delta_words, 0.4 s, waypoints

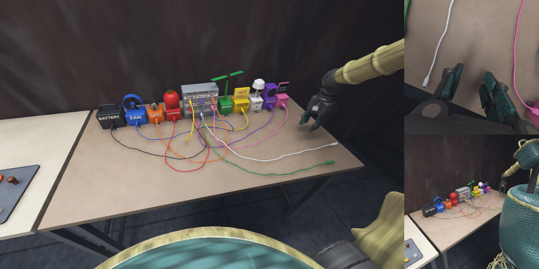R 531 521 606, 4 100 2, -41 -1 91, 46. Base. Head -13 44. Camera 590, 0 70 71, 100 0 0

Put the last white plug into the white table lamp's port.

R right 2 down 3 near 20 cw 5 B500500500
